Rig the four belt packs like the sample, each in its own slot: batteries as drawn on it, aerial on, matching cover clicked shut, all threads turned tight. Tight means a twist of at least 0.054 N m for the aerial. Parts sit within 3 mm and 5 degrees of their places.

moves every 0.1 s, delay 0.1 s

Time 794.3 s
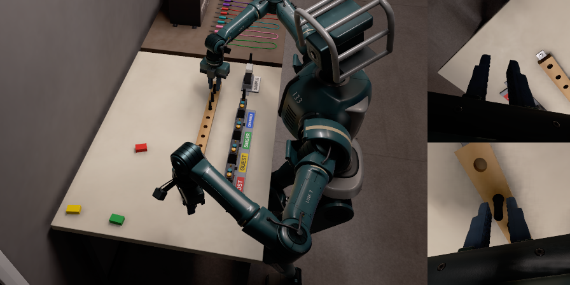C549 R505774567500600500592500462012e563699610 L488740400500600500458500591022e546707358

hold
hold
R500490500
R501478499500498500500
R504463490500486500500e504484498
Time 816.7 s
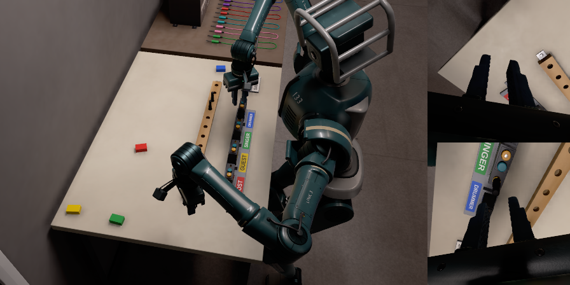C549 R526740512500600500410500456026e560652569 L488740400500600500458500591022e546708358

R482510532500445500500e489532537
R482516532499444500500e491532533
R482519531499444500500
R482520531500445500500
R482521532500445500500
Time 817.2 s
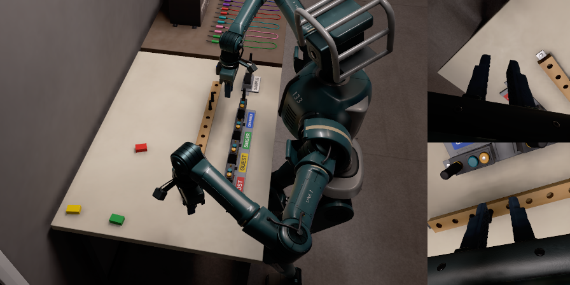C549 R516748530500600499495499400026e555671591 L488740400500600500458500591022e546707358

R482521532500444500500e500528521
R482521531500444500500e502525518
R482520531500444501500e503524516
R483520531499445500500e503524515
R484519529499448500500e503520512
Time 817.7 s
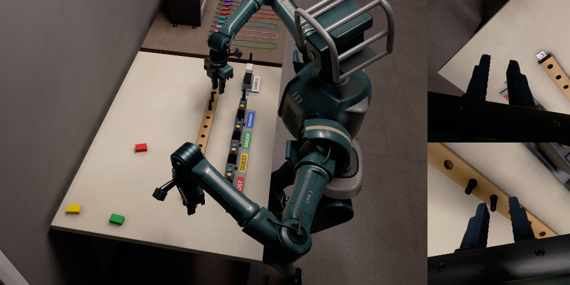C549 R507758547500600500580499441026e556685601 L488740400500600500458500591022e546707358

R487515523500459501500
R491510515500472501500
R495505507500486500500
R498502503500495500500
R500500500
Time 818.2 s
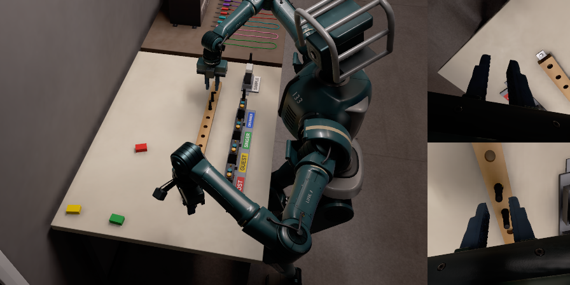C549 R502763554500600500598500481026e556690603 L488740400500600500458500591022e546707358

hold
hold
hold
R500505500
R501512500
R501520500
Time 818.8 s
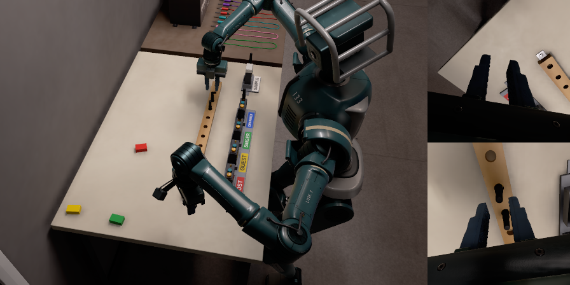C549 R503765554500600500598500481026e556691604 L488740400500600500458500591022e546707358

R501524500
R501521500
R500514500500500500474
R500507500
R500503500
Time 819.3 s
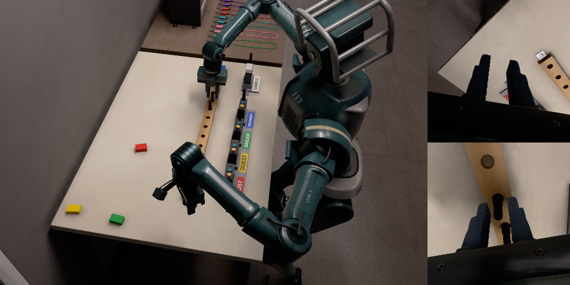C549 R503774554500600500598500481015e554695603 L488740400500600500458500591022e546707358

R500501500
hold
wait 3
R500490500
R500478499500499500500
R502460492500491500500e505481497
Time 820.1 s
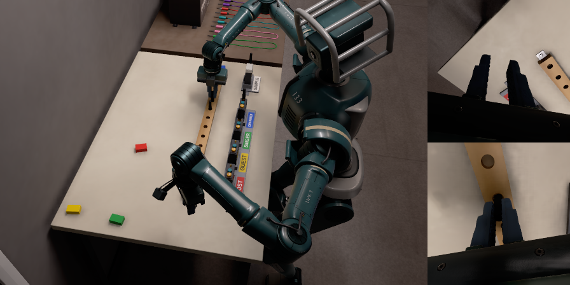C549 R503772554500600500598500481010e554695604 L488740400500600500458500591022e546707358

R505450482500481500500
R508452468500466500500
R512464456500453500500
R514477450500445500500e481487478
R514485449500444500500e478490475
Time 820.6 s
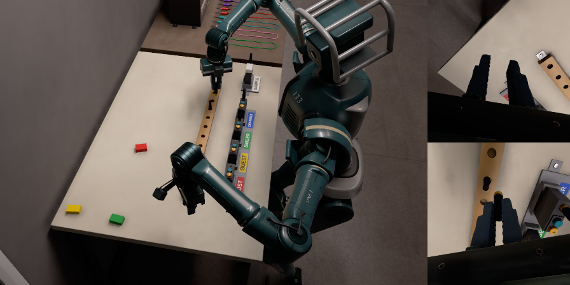C549 R508750537500600500590500545010e551684597 L488740400500600500458500591022e546707358

R514491449499444499500e476494473
R514495448499444499500e474498470
R514497448499443500500e473501468
R515499449499443500500e473504465
R514501449499444500500e474505462
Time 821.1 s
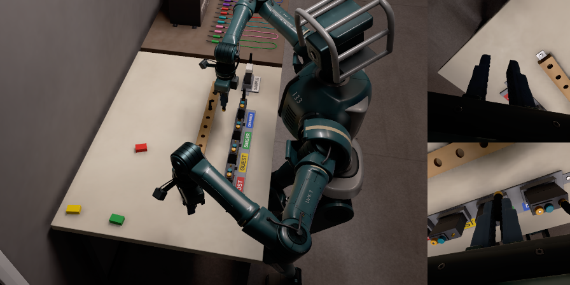C549 R515747510500600500509500600010e538683581 L488740400500600500458500591022e546707358

R514503449500444500500e475506459
R514504450500445500500e477508457
R513505453499448499500e481510458
R510505463499459499500
R507503475499472500500
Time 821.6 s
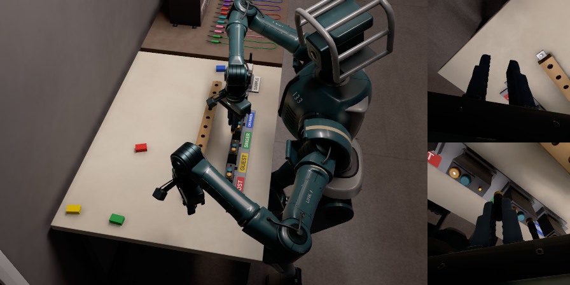C549 R522749486500600500426500568010e527687560 L488740400500600500458500591022e546708358

R504501487499485500500
R501500496500495500500
hold
hold
hold
R501503500
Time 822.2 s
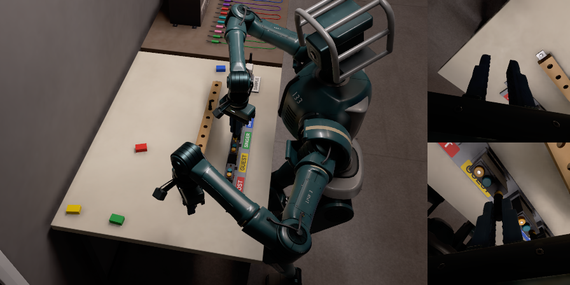C549 R523749482500600500418500558010e526688557 L488740400500600500458500591022e546708358

R502506500
R501509500
R500509500
R500508500
R500506500500504500500
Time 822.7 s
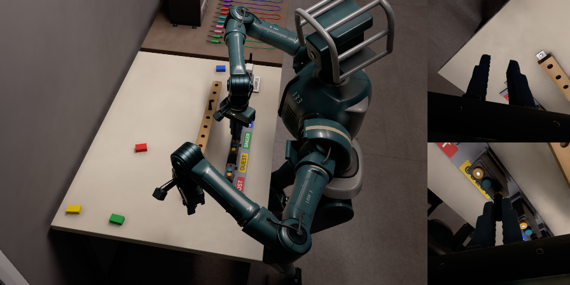C549 R523752482500600500418500558010e525689557 L488740400500600500458500591022e546708358

R500506500500524500500
R500504500500547500500e504488499
R500504500500559500500
R500504500501562500500
R500504501501563500500
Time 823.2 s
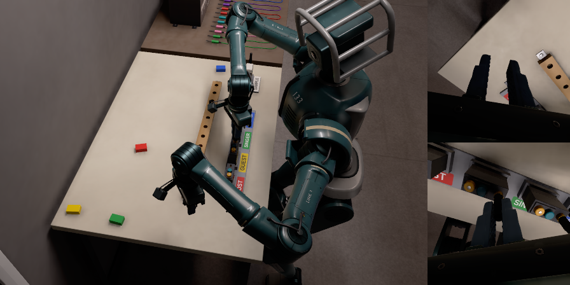C549 R523753482500600500480500598010e527684556 L488740400500600500458500591022e546707358

R500504501500563500500e507484496
R500504501500563500500e508482495
R500504501501563500500e508482493
R499504500501563500500e508483492
R499504501501563500500e509482491
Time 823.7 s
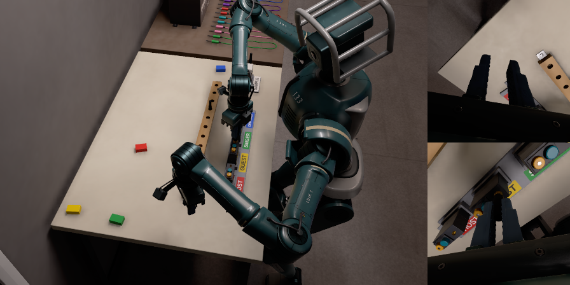C549 R523753482500600500579500561010e531675553 L488740400500600500458500591022e546707358

R499504501501563500500e510482490
R500504501501563500500e511481489
R500504501501563500500e512481487
R500504501501563500500e514480485
R499504501501563500500
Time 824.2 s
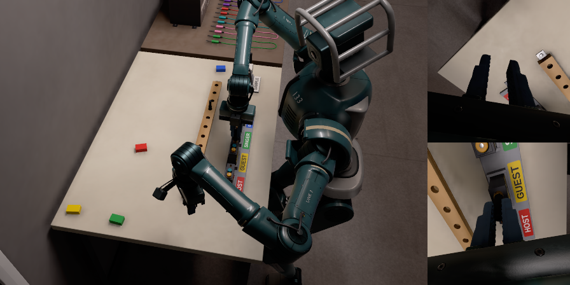C549 R523753482500600499590500456010e537665548 L488740400500600500458500591022e546707358

R499504501501563500500
R499504501501563500500
R499504501501563500500
R499504501501563500500e521481475
R499504501501563500500
